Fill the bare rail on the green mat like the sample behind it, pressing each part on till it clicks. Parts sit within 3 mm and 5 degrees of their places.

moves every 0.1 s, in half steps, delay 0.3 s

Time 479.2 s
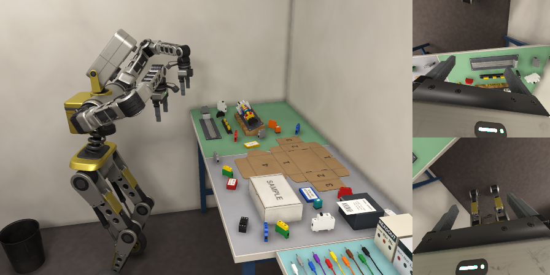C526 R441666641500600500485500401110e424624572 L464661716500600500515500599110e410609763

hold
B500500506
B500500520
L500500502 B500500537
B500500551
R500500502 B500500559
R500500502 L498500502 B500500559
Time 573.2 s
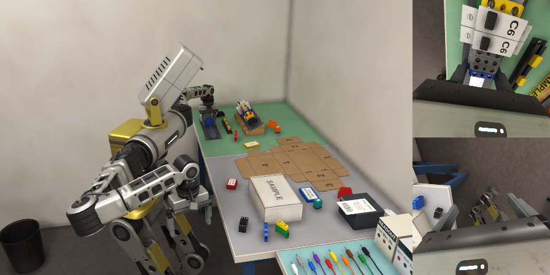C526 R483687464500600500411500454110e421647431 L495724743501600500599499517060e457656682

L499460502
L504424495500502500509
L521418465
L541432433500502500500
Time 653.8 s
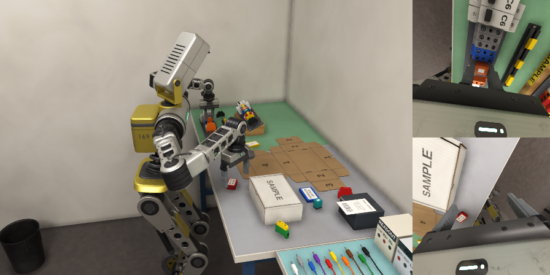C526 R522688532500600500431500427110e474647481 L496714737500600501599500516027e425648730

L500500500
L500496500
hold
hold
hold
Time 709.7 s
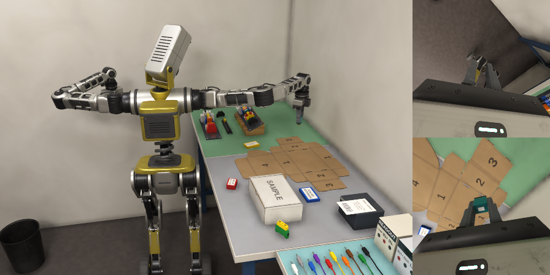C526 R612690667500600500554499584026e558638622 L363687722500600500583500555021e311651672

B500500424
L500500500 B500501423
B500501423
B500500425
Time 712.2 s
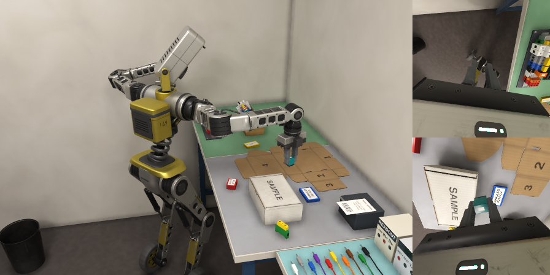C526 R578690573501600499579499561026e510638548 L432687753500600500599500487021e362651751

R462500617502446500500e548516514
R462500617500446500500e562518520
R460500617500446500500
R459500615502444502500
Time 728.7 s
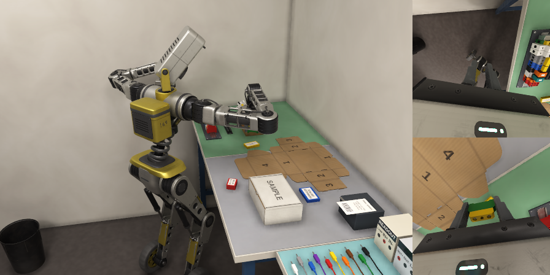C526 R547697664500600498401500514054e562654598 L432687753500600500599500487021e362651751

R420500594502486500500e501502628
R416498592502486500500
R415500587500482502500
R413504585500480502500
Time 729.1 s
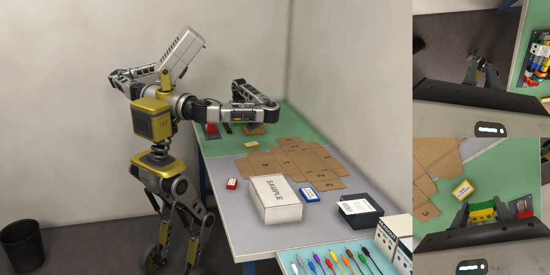C526 R531697685500600499400500502054e564654627 L432688753500600500599500487021e362651751

R412518581502482500500
R417532575502486500500
R441546553502492500500
R469554529
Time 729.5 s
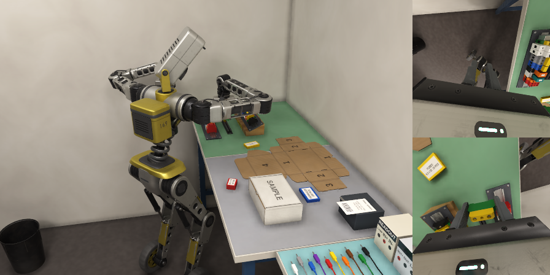C526 R511698704500600498401500488054e556655654 L432687753500600500599500487021e362652751

R488536510
R498512502
hold
hold
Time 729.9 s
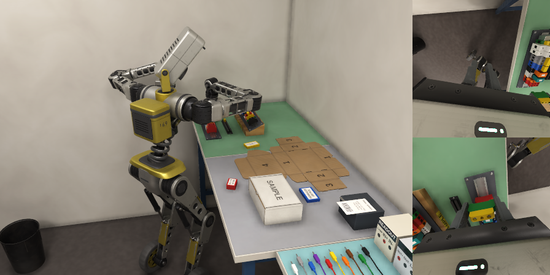C526 R500707714500600499401500483054e550659663 L432687753500600500599500487021e362652751

R500520500
R500540500
R500548502
R499548504
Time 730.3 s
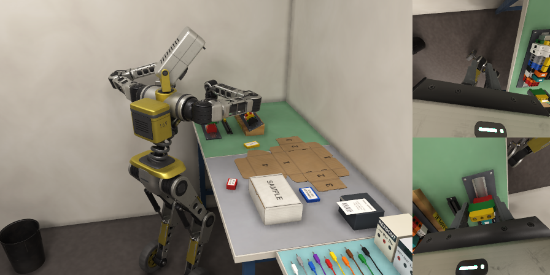C526 R499710714500600499401500483054e550661663 L432687753500600500599500487021e362652751

R500544502
R500536502
R500528500
R500522500
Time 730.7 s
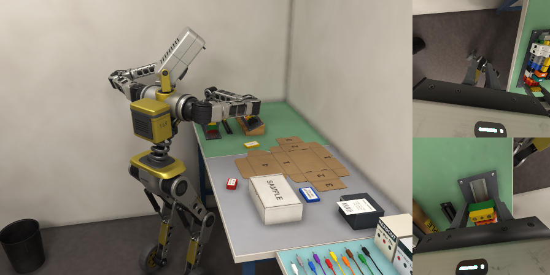C526 R499720714500600499401500484054e549665663 L432687753500600500599500487021e362652751

R500524500
R500530500
R500532500
hold
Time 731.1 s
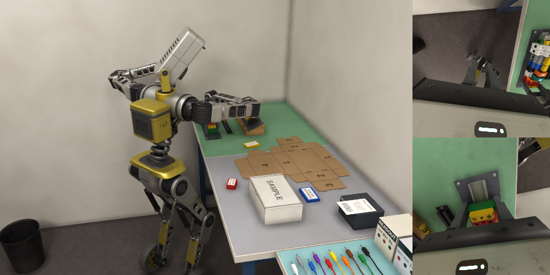C526 R499724714500600500401500483054e549667662 L432687753500600500599500487021e362652751

hold
R500514500
R500500498
R500496500
hold
R500496500
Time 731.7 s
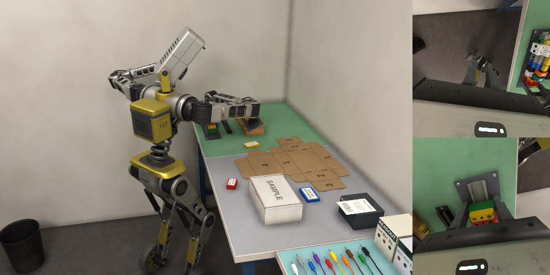C526 R499724714500600500401500483054e549668662 L432688753500600500599500487021e362652751

hold
R500496500500500500514 L506500501500498500500
L537500512500492500500
R500490500 L569500524500486500540e569494538
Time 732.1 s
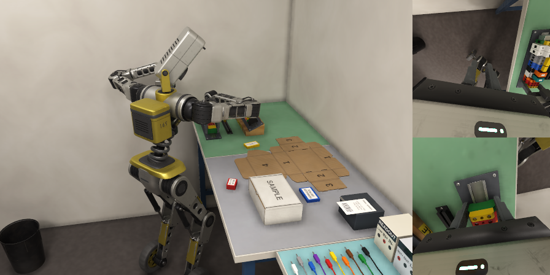C526 R499724714500600500401500483054e549667662 L432687753500600500599500487021e362652751

R502460500 L596502532500480500540
R502420498 L610502536500476500540
R505394493 L612502537500476500527
R513384484 L613500537502476498500
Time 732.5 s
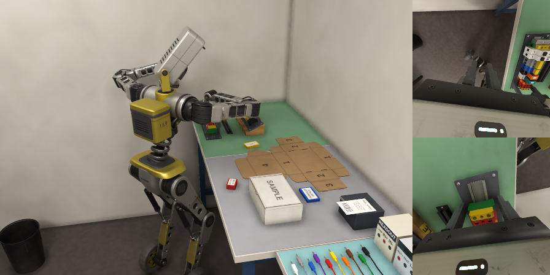C526 R499721714500600500401500483068e549665663 L443687757500600500600500495035e376651759

R531396460 L613500539502476498500
R549416435500504500500e537436433 L613500539502476500500
R565448415500524500500e547446400 L615498537502476500500
R573476405498544500500e546482384 L615500537502474498500
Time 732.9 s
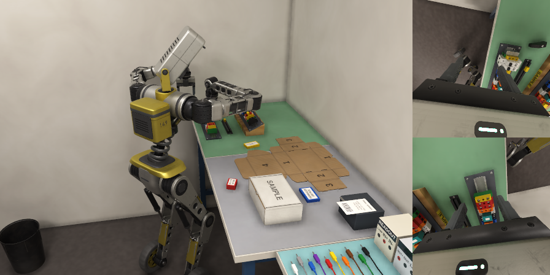C526 R501701713500600500401500483068e551656662 L464687765500600499599500511078e395652764

R575494401498546502500e537506374 L611508539502468498500
R575500403498538502500e526508368 L607516538502464498500
R575502401498532500500 L596540532500476498500
R575500399498530500500 L581566528500490498500
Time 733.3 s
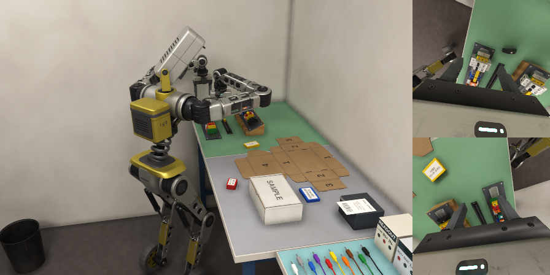C526 R514688696500600500400500501068e561646642 L489688773499600500595501530078e420650763

R576500397498532500500 L551576521502498498500
R575502401500532500500 L525568510
R563502415498526500500 L507542505
R550500433498520500500 L502516502
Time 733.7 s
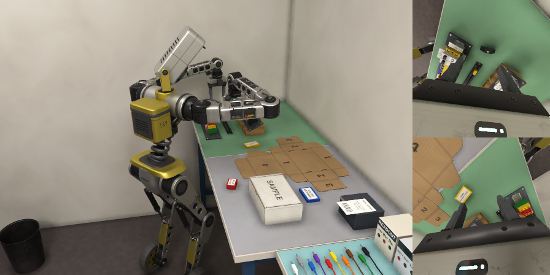C526 R532688674500600500404500527068e564648612 L510696781499600499588501547078e444651754

R529500462498512498500
R510500487
R502500500500500500500 L500500502
hold
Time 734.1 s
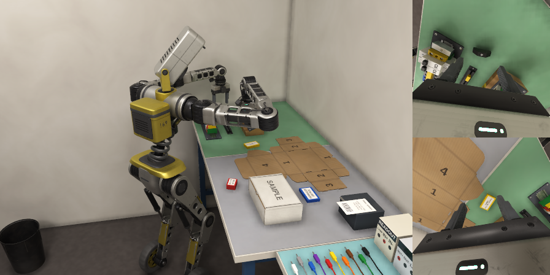C526 R547688655499600500412500547068e557651585 L513706782500600500589500546078e448655752

hold
L500526500
L500554500
L500572502e505530495
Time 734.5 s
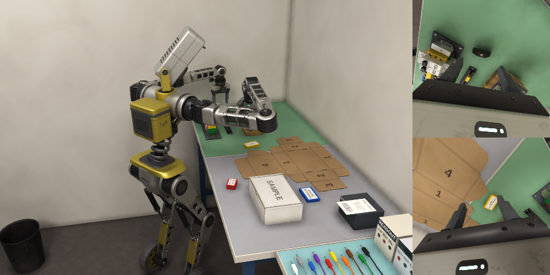C526 R548688654500600500412500547068e557651585 L513706782500600500589500546078e448655752

L502572502500498500500e506526491
L500562500
L500548500
L500526500
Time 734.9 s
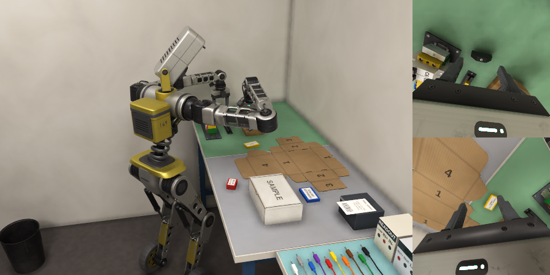C526 R547688654500600500412500547068e557650585 L513718783500600500588500547078e449661750

hold
hold
L500498500500500500460
L500498500500500500460
